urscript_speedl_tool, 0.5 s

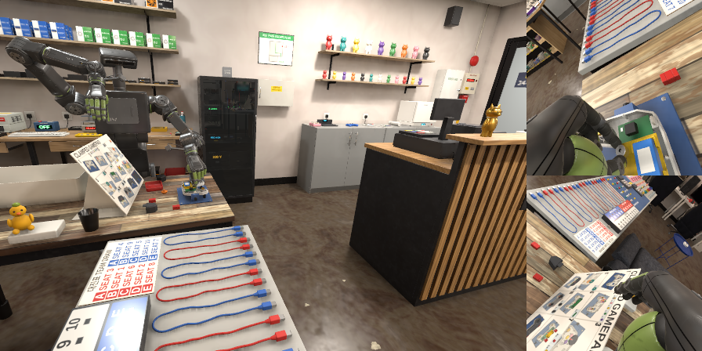R -710 137 1132, 0 100 0, 41 0 -91, 96, tips 15 -12 123, 21 106 124, 4 106 125, -13 107 122, -28 104 102. L -316 439 1119, -1 100 1, -58 -1 81, 1, tips 13 -35 123, 16 -58 124, 7 -44 68, -10 -40 61, -21 -40 55. Base. Camera 1244, 1 32 95, 100 -4 0

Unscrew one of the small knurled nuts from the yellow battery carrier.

speedl(in_tool([-0.001, 0.000, 0.000, 0.00, 0.00, 0.00]), a=5) # right
rq_move(0) # right
set_thumb([0.000, 0.000, 0.000]) # right
set_index([0.000, 0.000, 0.000]) # right
set_middle([0.000, 0.000, 0.000]) # right
set_ring([0.000, 0.000, 0.000]) # right
set_little([0.000, 0.000, 0.000]) # right
speedl(in_tool([-0.006, -0.003, 0.001, -0.01, 0.00, 0.29]), a=5) # left
rq_move(241) # left
set_thumb([-0.011, 0.030, 0.008]) # left
set_index([-0.005, -0.028, 0.008]) # left
set_middle([0.000, 0.000, 0.004]) # left
set_ring([0.001, 0.000, 0.006]) # left
set_little([-0.002, 0.002, 0.002]) # left
set_base([0.000, 0.000, 0.000])
